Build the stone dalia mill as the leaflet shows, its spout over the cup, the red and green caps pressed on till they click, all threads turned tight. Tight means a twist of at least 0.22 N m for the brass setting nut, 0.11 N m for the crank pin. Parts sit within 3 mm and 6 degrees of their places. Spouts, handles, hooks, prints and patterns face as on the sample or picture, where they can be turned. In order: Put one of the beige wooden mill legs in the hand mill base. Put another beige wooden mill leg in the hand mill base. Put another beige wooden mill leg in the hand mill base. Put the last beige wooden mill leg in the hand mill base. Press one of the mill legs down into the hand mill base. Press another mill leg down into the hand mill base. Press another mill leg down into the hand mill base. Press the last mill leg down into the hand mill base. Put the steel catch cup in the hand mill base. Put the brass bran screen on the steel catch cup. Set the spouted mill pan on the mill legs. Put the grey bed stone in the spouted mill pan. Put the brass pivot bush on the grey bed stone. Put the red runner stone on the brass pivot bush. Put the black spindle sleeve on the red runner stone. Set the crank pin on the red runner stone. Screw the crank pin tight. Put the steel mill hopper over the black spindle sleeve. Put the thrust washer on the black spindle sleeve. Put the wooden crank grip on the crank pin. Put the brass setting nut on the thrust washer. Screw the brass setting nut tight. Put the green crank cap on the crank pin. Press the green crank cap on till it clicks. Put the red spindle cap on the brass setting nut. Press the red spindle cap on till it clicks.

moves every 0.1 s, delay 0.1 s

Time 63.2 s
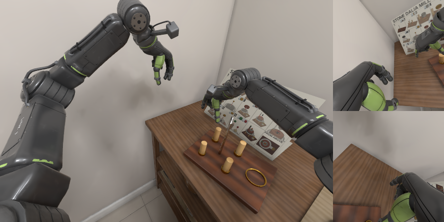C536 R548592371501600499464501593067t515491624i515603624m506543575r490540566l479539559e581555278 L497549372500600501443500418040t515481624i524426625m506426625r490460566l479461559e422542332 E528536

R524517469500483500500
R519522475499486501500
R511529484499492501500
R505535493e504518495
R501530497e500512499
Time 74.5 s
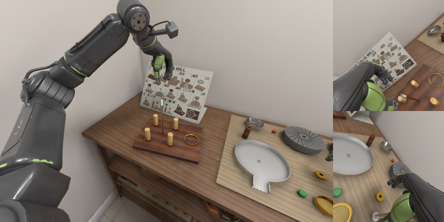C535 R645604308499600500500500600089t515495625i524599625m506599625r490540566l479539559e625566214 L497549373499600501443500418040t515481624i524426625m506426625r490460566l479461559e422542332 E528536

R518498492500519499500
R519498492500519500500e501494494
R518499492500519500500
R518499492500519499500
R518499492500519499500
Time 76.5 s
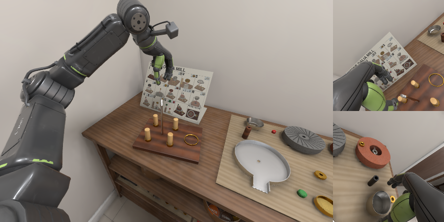C535 R676612295500600501589500546089t515495625i524599625m506599625r490540566l479539559e626566212 L497549373499600501443500418040t515481624i524426625m506426625r490460566l479461559e422542333 E528536

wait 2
R500506500t500506500i500492500m500492500
R500514500t500511500i500488500m500487500e500502503
R499518500499500501500i500488500m500487500
R499515500t500509499i500488500m500488500
R499510499500500500500t500509499i500495500m500495500
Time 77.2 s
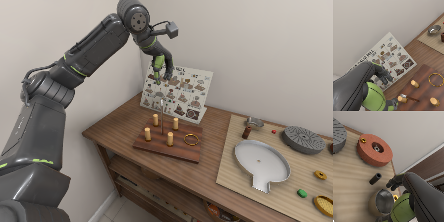C535 R676618296499600500589501546066t515505625i523587625m506586625r490540566l479539559e625567213 L497549373499600501443500418040t515481624i524426625m506426625r490460566l479461559e422542333 E528536

R499505499t500503500i500495500m500496500
Rt500504500
Rt500508500i500495500m500495500
Rt501521497i499490499m500490498r500500497l500500498
Rt502530495i499485498m500486497l501500497
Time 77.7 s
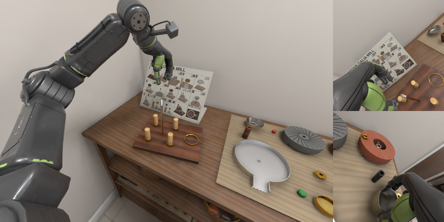C535 R676620295499600500589501546054t515512624i524581625m506580625r490540566l479539559e625568212 L497549373499600501443500418040t515481624i524426625m506426625r490460566l479461559e422542333 E528536

Rt501523496i499488498m500489497r500500497
Rt501518498i499489499m500490498r500500497l501501498
Rt501513499i499492500m500493499r500500497l501501498
Rt501509499i500494499m500495499l500500498
Rt501507500i500495500m500496500r500500497l500500498
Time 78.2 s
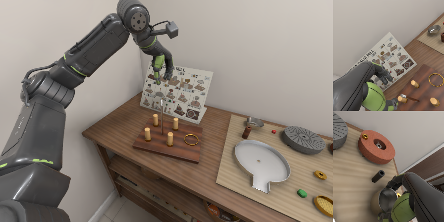C535 R676620295499600500589501546052t515513624i524580625m506579625r490540561l479540555e625568212 L497549373499600501443500418040t515481624i524426625m506426625r490460566l479461559e422542333 E528536

R499498500t500506500i500496500m500497500l500500498
Rt500505500i499497500m500498500r500501499l500501499
Rt500504500
Ri500498500m500499500r500501502l500500502
hold
R499495499t501508499i500496499m500497499
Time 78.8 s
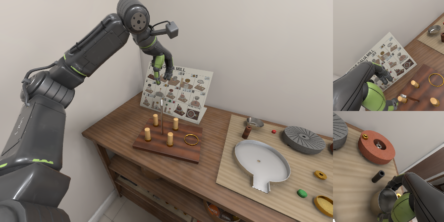C535 R676620296499600500589501546054t515511625i524580626m506580626r490541560l478540555e625568213 L497549373499600501443500418040t515481624i524426625m506426625r490460566l479461559e422542333 E528536

R499489499t501510499i499495499m500496499r500501499l501500499
R498477500t501509499r500501498
R495463502t501507500l500501498
R489455506500499500500t501506500i500496500m500497500l500500499
R480453513500496500500t500505500i500497500m500498500
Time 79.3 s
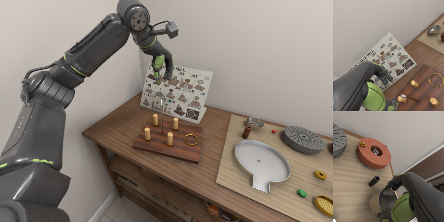C535 R674606297499600500589500546053t516511625i524580625m506579625r490542559l478541553e626564213 L497549373499600501443500418040t515481624i524426625m506426625r490460566l479461559e422542333 E528536

R471460520500492500500r500500501l500499501
R464469525500489500500e499488515
R459476528500488500500r500499502l500500502
R458479530500489500500
R457482530500489500500
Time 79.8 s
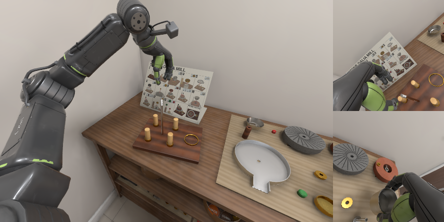C535 R658592309500600500580500560053t515511625i524580625m506580626r490541560l478540555e625559219 L497549373499600501443500418040t515481624i524426625m506426625r490460566l479461559e422542332 E528536

R455484529500488500500
R453487527500488500500
R453491526500488500500e494494522
R453494524500488500500
R451497523500488500500
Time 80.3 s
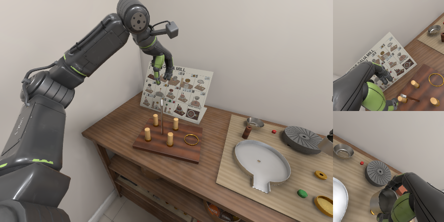C535 R631585326500600500563500578053t515511625i524580625m506580626r490541561l478540555e622556233 L497549373499600501443500418040t515481624i524426625m506426625r490460566l479461559e422542332 E528536

R450501521500489501500
R450504520501489501500
R449506519501488500500
R449508517500488500500e488502523
R449510516500489500500
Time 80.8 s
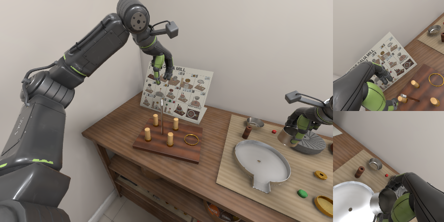C535 R604588338500600500544500590053t515511625i524580625m506580626r490541561l478540555e617558245 L497549373499600501443500418040t515481624i524426625m506426625r490460566l479461559e422542332 E528536

R450510516500489500500
R450509517500489500500
R449510517500489500500
R449510516501489500500e480504524
R450510516501488500500e479503523
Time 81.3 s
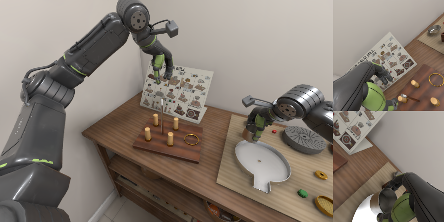C535 R579593347500600499527501596053t515511625i524580625m506580626r490541561l478540555e610560255 L497549373499600501443500418040t515481624i524426625m506426625r490460566l479461559e422542332 E528536

R450509516500488501500e476503524
R450510516500489501500
R450509516501489500500
R451510516500489500500
R450510516500488500500
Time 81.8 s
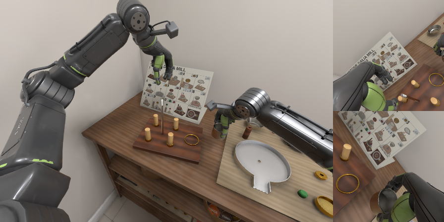C536 R550600357500600499504501600053t515511625i524580625m506580626r490541561l478540555e593563271 L497549373499600501443500418040t515481624i524426625m506426625r490460566l479461559e422542332 E528536

R450509515501489500500
R456512513501490500500e467504517
R467518510501492500500e473505513
R480521506501495500500e484501507
R492518502e493496504
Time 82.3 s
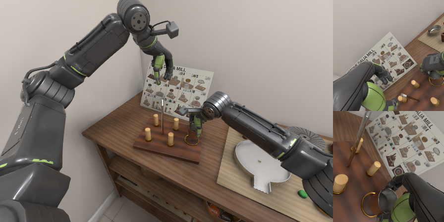C536 R530608364500600499488501599053t515511625i524580625m506580626r490541561l478540555e580565278 L497549373500600501443500418040t515481624i524426625m506426625r490460566l479461559e423542332 E528536

R500510499e499497501
R501504498e499499501
hold
hold
hold
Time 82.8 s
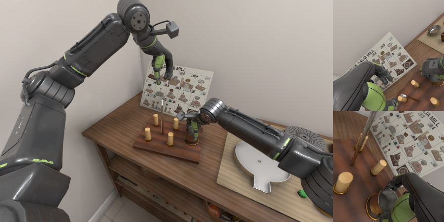C536 R529612365500600500487500599053t515511625i524580625m506580626r490541561l478540555e579564279 L497549373499600501443500418040t515481624i524426625m506426625r490460566l479461559e423542332 E528536

hold
R501499498
R502499497
hold
hold
R501498499
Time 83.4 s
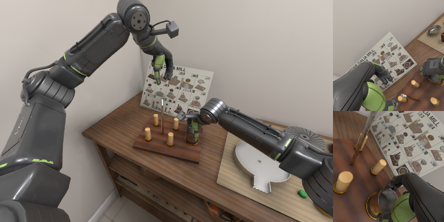C536 R529612365500600500487500599053t515511625i524580625m506580626r490541561l478540555e579564279 L497549373500600501443500418040t515481624i524426625m506426625r490460566l479461559e423542332 E528536

Rt501505500m500498499
hold
R500501498499500500500
R500504497498500499500t501507500i499496500m500497500
R500506497t501509499i499495500m500496499r499501499l501500499
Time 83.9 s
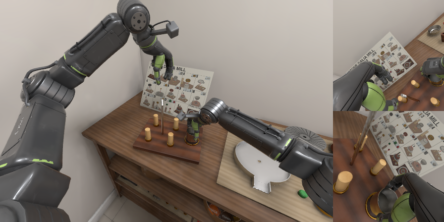C536 R529613365500600499487501599054t516511625i524580625m506579625r490541561l478540555e579565279 L497549373499600501443500418040t515481624i524426625m506426625r490460566l479461559e423542332 E528536

R500506498r499501498l501500498
R501505499
R501504499t500507500i500496500m500497500
Rt500506500i500497500m500498500
R500500498t499505500r500500501l500500501
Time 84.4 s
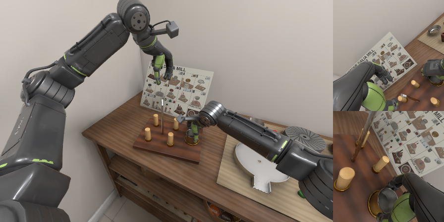C536 R530616364501600498487502599053t516511624i523580626m506579625r490542559l479540553e578566279 L497549373500600501443500418040t515481624i524426625m506426625r490460566l479461559e423542332 E528536

Rt500504500m500499500
Rr500500502l500500502
Rt500503500i500498500
Rt500501500i500499500m500499500r500500499l501500500
R501498498t500499500i500501500m500501500l500500499
Rt500497500i500503500m500503500
R500496499t500495500i500506500m500506500
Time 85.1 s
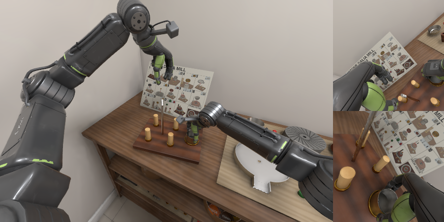C536 R529616364501600498487502599055t516510625i524581626m506580625r490541560l478540555e579566279 L497549373500600501443500418040t515481624i524426625m506426625r490460566l479461559e423542332 E528536

R500491499t500484500i500517500m500517500r500500502l500500502
R501485498m500517500r500499505
R507476494t499491499i500511499
R514470489r500499503l501500502
R526476480r500500502
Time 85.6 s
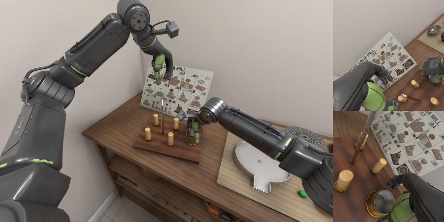C536 R531611363501600498487502599088t516494625i524598626m506598626r490540563l478540556e580563278 L497549373500600501443500418040t515481624i524426625m506426625r490460566l479461559e423542332 E528536

R537488472r500500502e539494479
R543495469l500500501
R543497468500500501500
R542498468l500499501
R542500469
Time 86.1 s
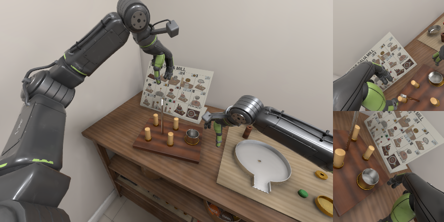C535 R549603350501600499487501599089t515495624i524599625m506599625r490540566l478540558e600561266 L497549373499600501443500418040t515481624i524426625m506426625r490460566l479461559e422542332 E528536

R542501469e530501466
R542502469l501500501e529500462
R543503469l501500501e526500461
R543503469
R543503468
